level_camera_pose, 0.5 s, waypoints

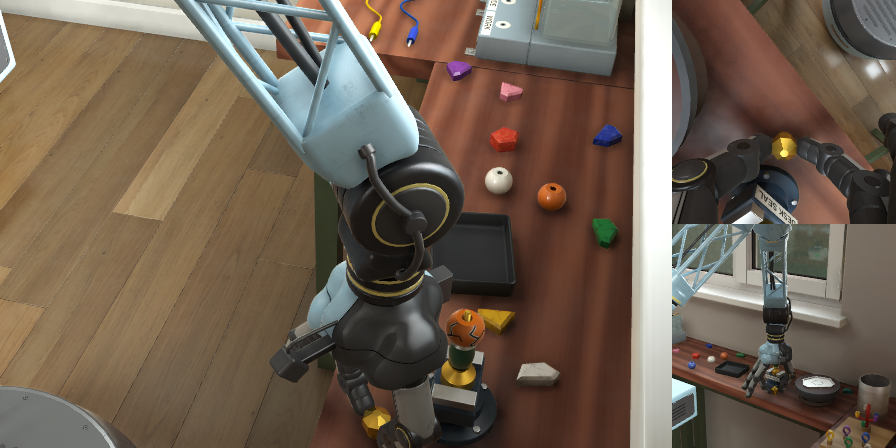R 39 661 465, 0 100 0, -54 0 84, 20, tips 0 -23 176, 30 97 176, 0 21 178, -30 103 174. Camera 688, 0 68 74, 100 0 0
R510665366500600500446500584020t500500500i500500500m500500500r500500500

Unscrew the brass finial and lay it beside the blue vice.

R510665366500600500446500584032t500492500i500510494m500507500r500507496
